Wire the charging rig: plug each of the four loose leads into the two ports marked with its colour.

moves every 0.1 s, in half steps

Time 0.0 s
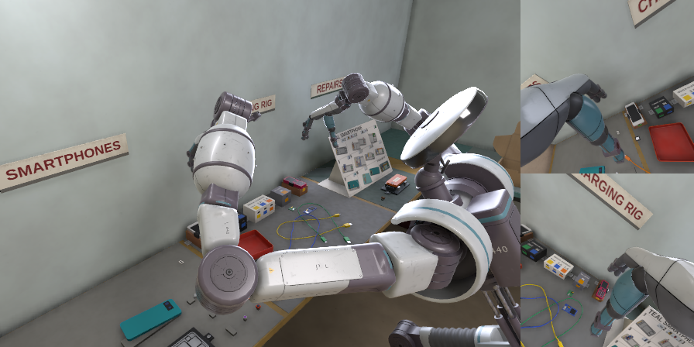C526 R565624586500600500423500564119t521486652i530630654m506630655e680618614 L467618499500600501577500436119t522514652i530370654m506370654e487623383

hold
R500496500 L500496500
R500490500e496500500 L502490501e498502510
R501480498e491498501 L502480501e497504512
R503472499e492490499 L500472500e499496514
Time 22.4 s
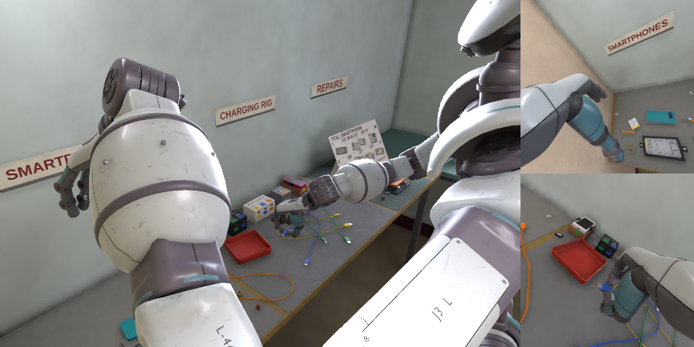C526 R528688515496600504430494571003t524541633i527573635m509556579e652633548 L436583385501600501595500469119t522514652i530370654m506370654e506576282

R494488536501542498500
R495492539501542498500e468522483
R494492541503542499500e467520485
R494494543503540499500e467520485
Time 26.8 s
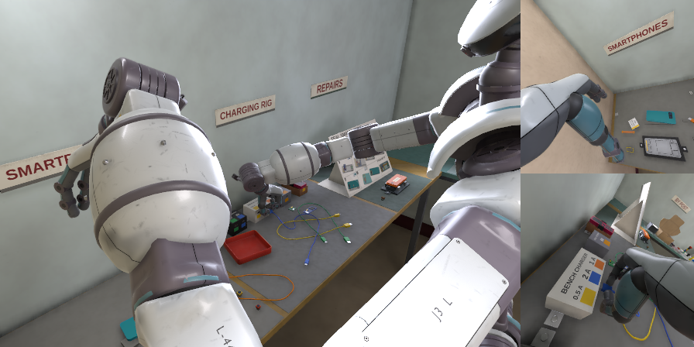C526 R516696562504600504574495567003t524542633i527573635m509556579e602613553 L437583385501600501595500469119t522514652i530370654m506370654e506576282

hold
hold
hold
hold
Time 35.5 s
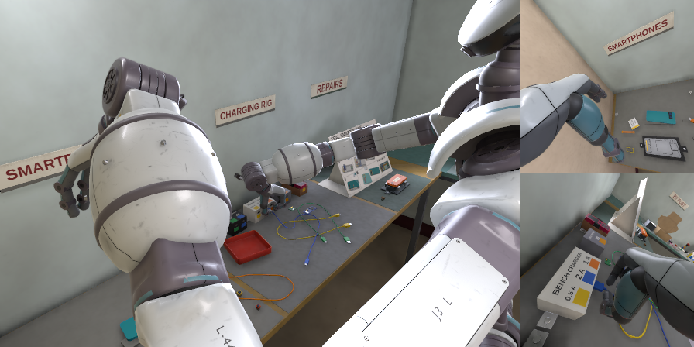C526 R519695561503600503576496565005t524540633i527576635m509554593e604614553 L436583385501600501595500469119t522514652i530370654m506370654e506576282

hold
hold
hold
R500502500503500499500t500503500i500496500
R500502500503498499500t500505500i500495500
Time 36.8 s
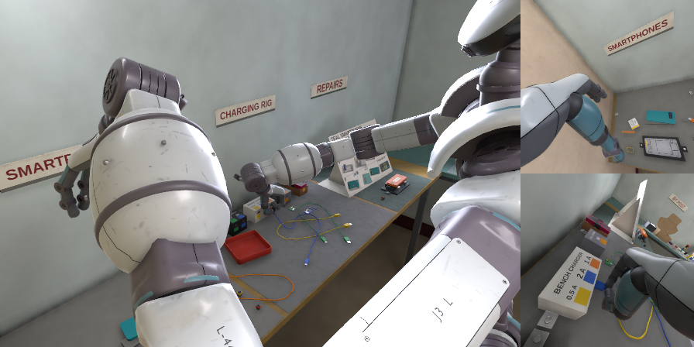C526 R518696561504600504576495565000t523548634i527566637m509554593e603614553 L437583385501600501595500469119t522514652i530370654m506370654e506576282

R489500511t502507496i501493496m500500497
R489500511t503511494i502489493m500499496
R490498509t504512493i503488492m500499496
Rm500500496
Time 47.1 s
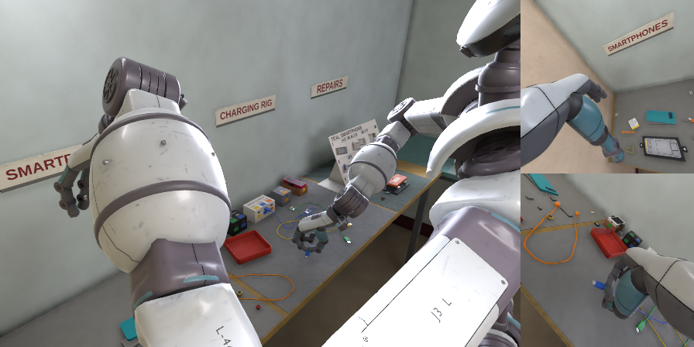C526 R548697501499600501409499541000t524550633i528568635m509554584e643596568 L436583385501600501595500469119t522514652i530370654m506370654e506577282

Rm500500496
Rm500501497
R497496501t500504498m500501498
R491488505m500502498
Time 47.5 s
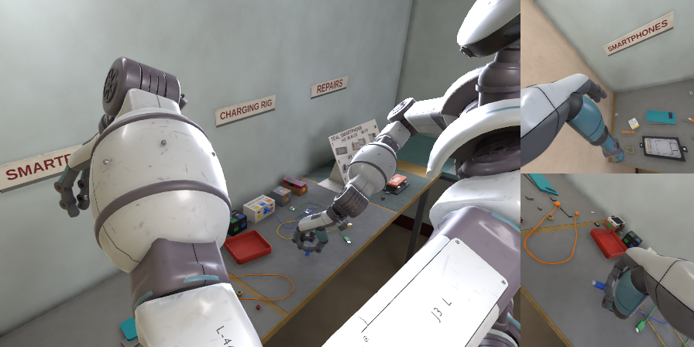C526 R547697501499600501409499541000t524550633i528568635m509555580e643596568 L437583385501600501595500469119t522514652i530370654m506370654e506577282

R486476509500506500500
R480468513500516500500
R477466514500526500500
R477472514498534499500
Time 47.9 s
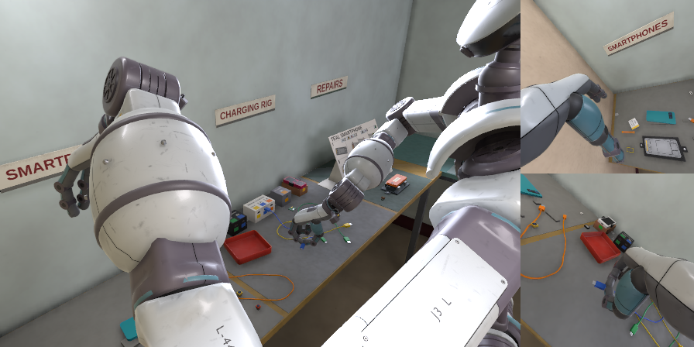C526 R543690504499600500415499552000t524550633i528568635m509556579e641595569 L437583385501600501595500469119t522514652i530370654m506370654e506577282

R477480514498540499500e461512495
R474484516501542498500t501505498i500496498e454514492
R471486519501542498500t501506497i501495497e452516491
R468488520500540500500t501507497i501494497e454518490
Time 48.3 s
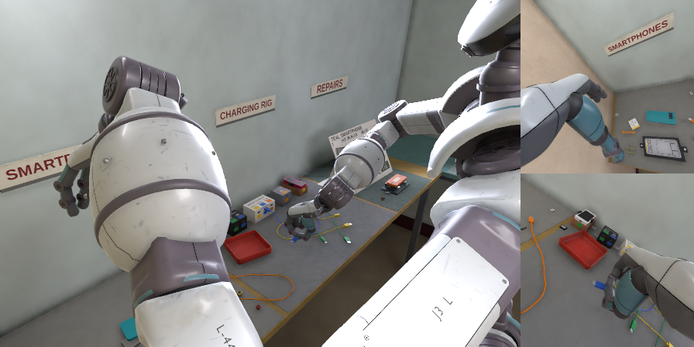C526 R538687507499600499433500575000t524551633i528568635m509556579e634597567 L436583385500600501595500469119t522514652i530370654m506370654e506576282

R468492522500540500500t501508496i501493496m500500499e452520490
R462490524500540500500i501492496
R460492525498542499500
R462496526498542499500t502508496
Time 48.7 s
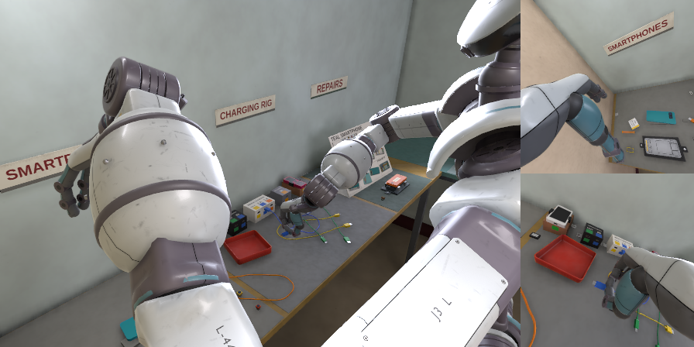C526 R531685512499600498457501590000t524551633i527568635m509556578e625601565 L437583385501600501595500469119t522514652i530370654m506370654e506576282

R462496526501540498500
R460498525500540500500e449518482
R460500525500540500500e449516482
R459502527500542500500e454518480
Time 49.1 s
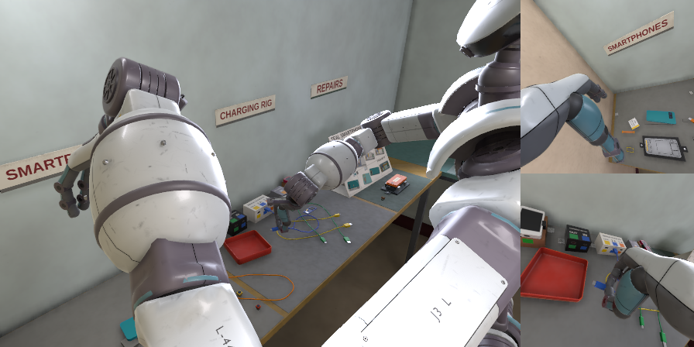C526 R523685517498600498484502599000t524551633i527568635m509556578e616605562 L436583385501600501595500469119t522514652i530370654m506370654e506577282

R460502525500540500500e455520478
R462502526500540500500e458520477
R464506524500540500500e458522477
R464506524502542501500e460522475
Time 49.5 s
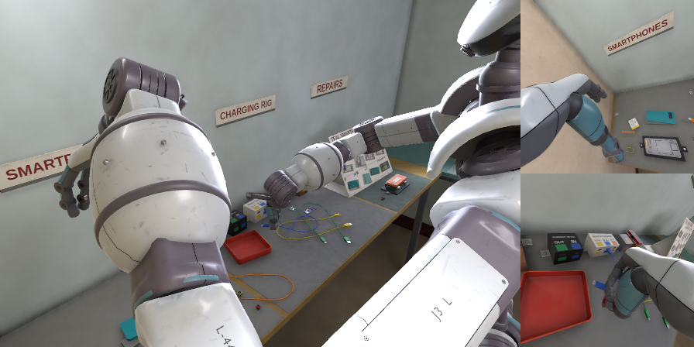C526 R515685522497600498513502599000t524551633i527568635m509556578e608609557 L436583385501600501595500469119t522514652i530370654m506370654e506576282

R465508523501542503500e460522475
R468508522499540502500
R468510520499540502500
R471510519501540503500t502509495
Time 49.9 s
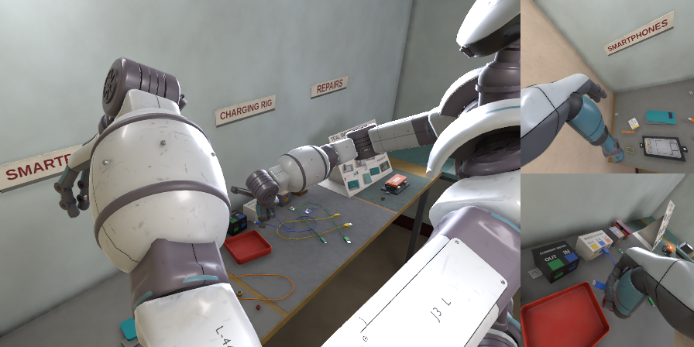C526 R508687526495600499541503591000t524551633i527568635m509556578e600614552 L436583385501600501595500469119t522514652i530370654m506370654e506577282

R476514516502540501500
R480516513500540500500
R480516512499540502500e469514475
R483518510501540503500e470504479
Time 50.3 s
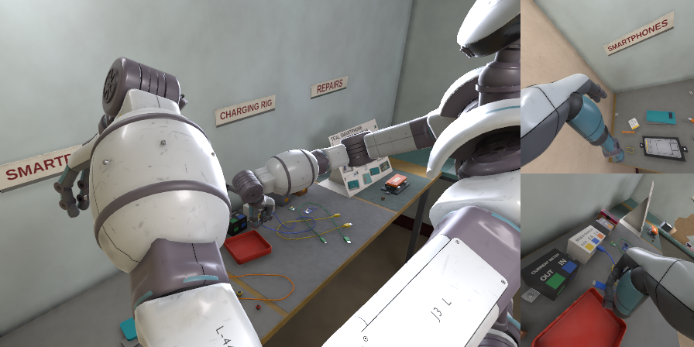C526 R504690529494600500565504576000t524551633i527568635m509556578e594618546 L436583385501600501595500469119t522514652i530370654m506370654e506576282

R482522512502534501500e469502481
R477524519500524500500e473504483
R474522522500512500500
R476512523
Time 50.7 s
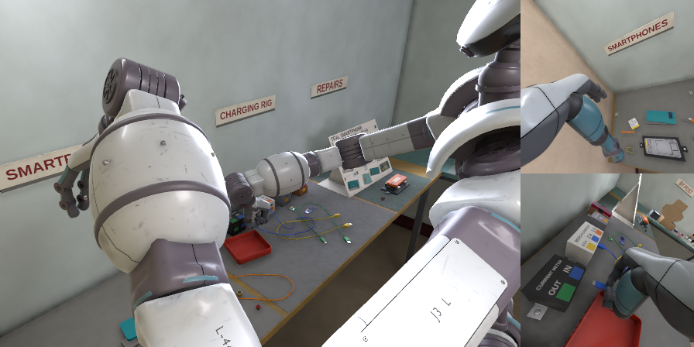C526 R500695533495600501576503565000t524551633i527568635m509556578e588619542 L436583385501600501595500469119t522514652i530370654m506370654e506577282

R483506515
Rt501506497i501495497
Rt501504498i501497498
hold
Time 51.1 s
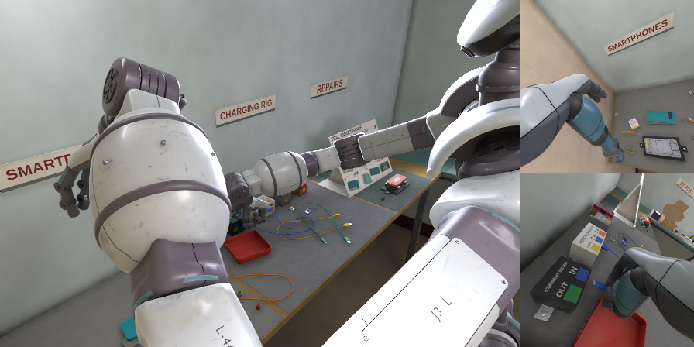C526 R498695534494600502575503566000t524551633i528568635m509556578e587618542 L437583385501600501595500469119t522514652i530370654m506370654e506576282

Rm500500501
R499502502
R496502505500502500500
R491502507
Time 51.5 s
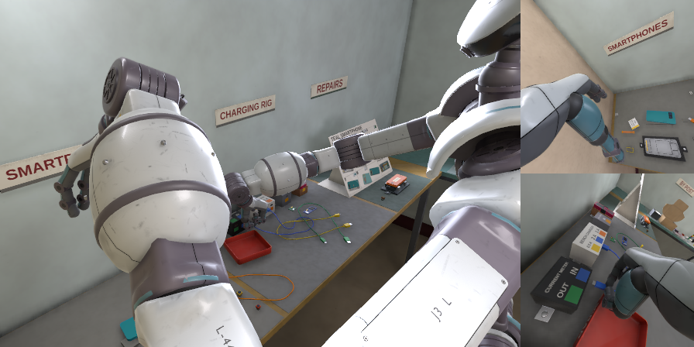C526 R498696535494600502576503565000t524551633i528568635m509556579e587619541 L436583385501600501595500469119t522514652i530370654m506370654e506576282

R487500510
R487500512
R487500512
R489500511
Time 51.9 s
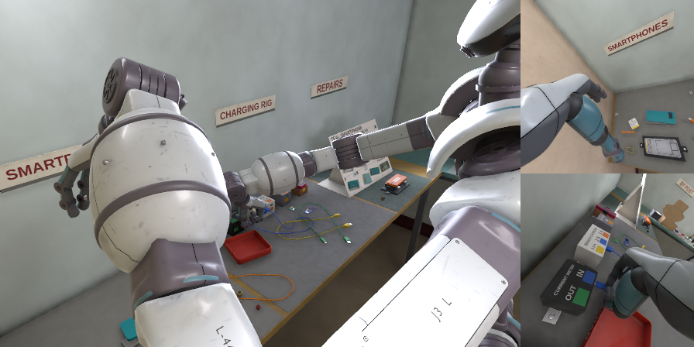C526 R495696537495600501576503565000t524551633i528569635m509556579e585618541 L437583385501600501595500469119t522514652i530370654m506370654e506576282

R493500508i500496498
Rt501505497i500495497
Rt502506497i501494497
Rt502507497i501493497m500500499
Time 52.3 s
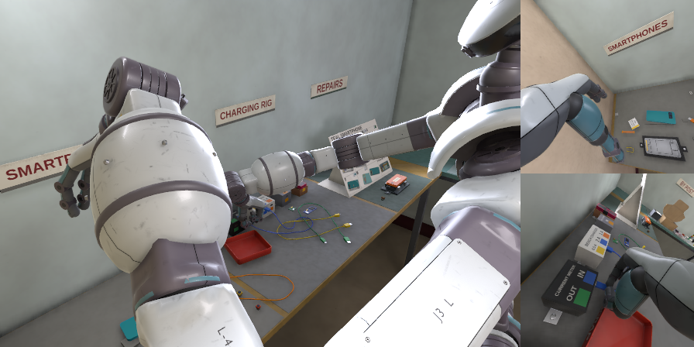C526 R495696537494600502576503565000t523551633i527569635m509556579e585618540 L437583385500600501595500469119t522514652i530370654m506370654e506576282

Rt502508496i501492496
hold
hold
R493500506
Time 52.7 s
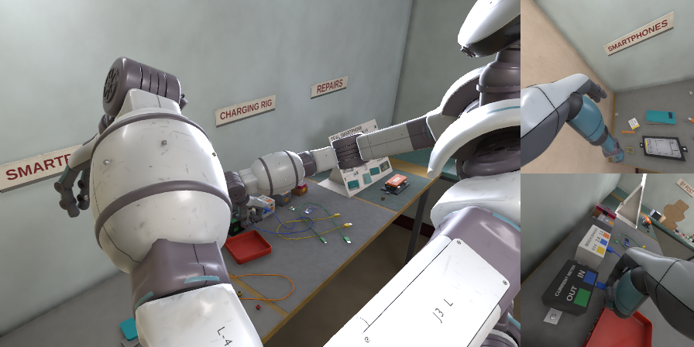C526 R495696537494600502576503565000t523552633i527569635m509556578e585618540 L437583385501600501595500469119t522514652i530370654m506370654e506576282

R491500507
R488500508
R489500511
hold
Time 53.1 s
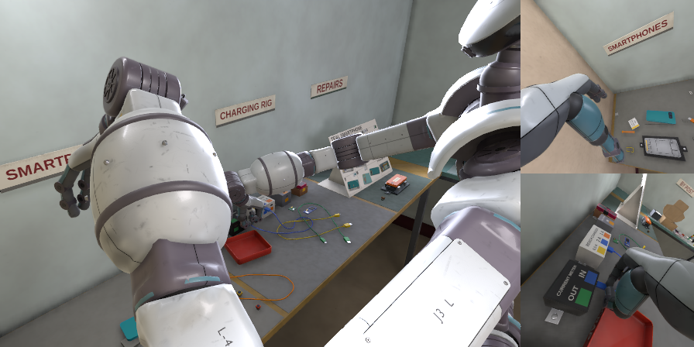C526 R495696537494600502576503565000t523552633i527569635m509556578e584618540 L437583385500600501595500469119t522514652i530370654m506370654e506576282

Rt503508495
Ri502491495
hold
hold
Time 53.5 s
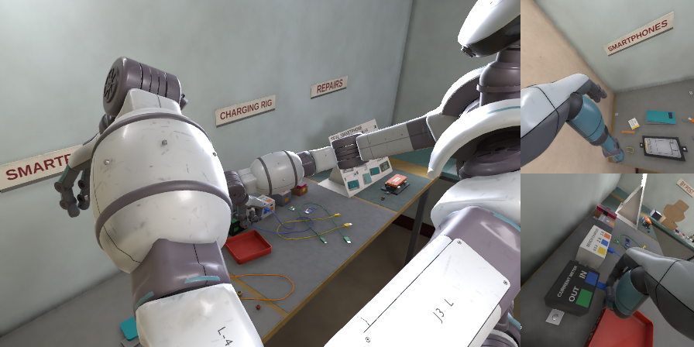C526 R494696538494600502576503565000t523552633i527569635m509556578e584618540 L437583385500600501595500469119t522514652i530370654m506370654e506576282

hold
R491500507
R488500508
R487500510
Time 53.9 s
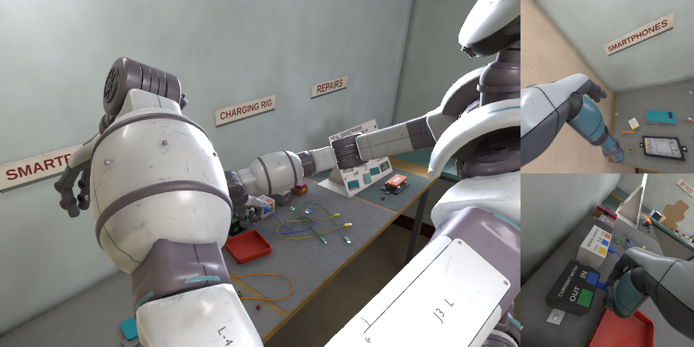C526 R494696538494600502576503565000t523552633i527569635m509556578e584618540 L437583385500600501595500469119t522514652i530370654m506370654e506576282

hold
hold
hold
R496500505
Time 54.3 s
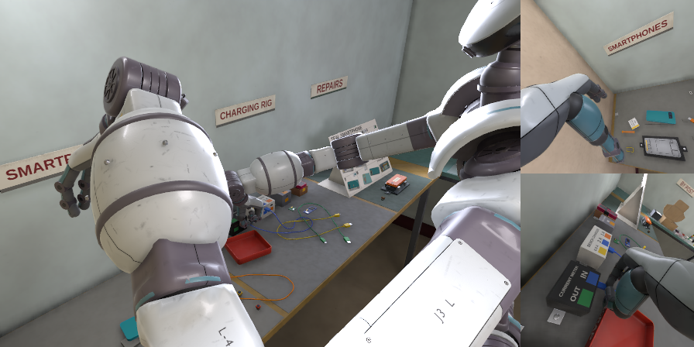C526 R494696538494600502576503565000t523552633i527569635m509556578e584618540 L437583385500600501595500469119t522514652i530370654m506370654e506576282

R499500502t502503497i501495497m500499503
Rt501495499i500502499m500498509
R497502501t501490501i499507500m500500510
R501500498t501489501i499508501m499501509
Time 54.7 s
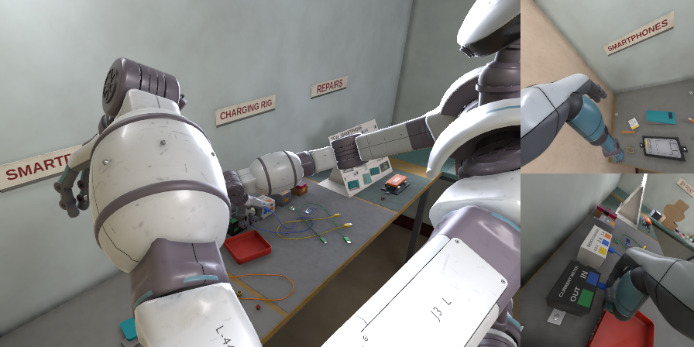C526 R494696538494600502576503565000t524545633i527573635m509555588e584618540 L436583385501600501595500469119t522514652i530370654m506370654e506576282

R503498497t501491501i499506501m499500506
R506500496t500497500i500502500m500500503
R506498496m500500502
Rt500501500i500499500m500500501
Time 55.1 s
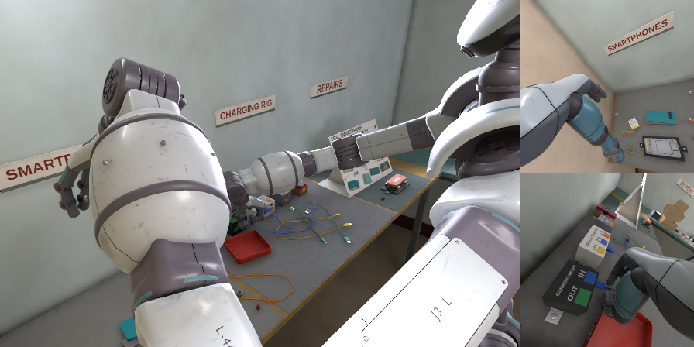C526 R495696537494600502576503565005t524540633i527577635m508555592e585618540 L436583385501600501595500469119t522514652i530370654m506370654e506577282

hold
hold
R505492498t500498500i500502500
R513480494t500495500i499505500e510488513
R525464491500492500500t500492500i499508500
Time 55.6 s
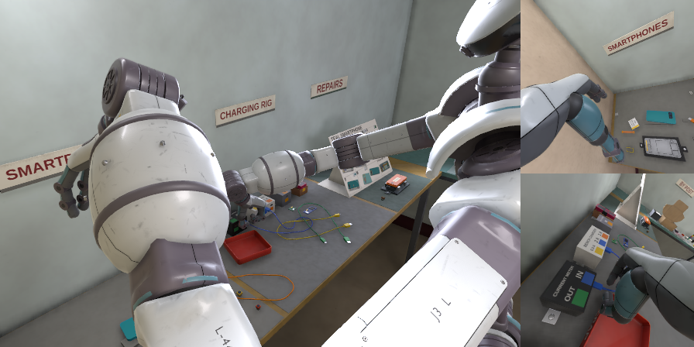C526 R496695537494600502576503565006t524539633i527577635m508554593e586618541 L436583385501600501595500469119t522514652i530370654m506370654e506576282

R537452489500484500500t500492500i499507500
R548456489500472500500t500495500
R551464490501464498500
R548472493499460497500i500501500
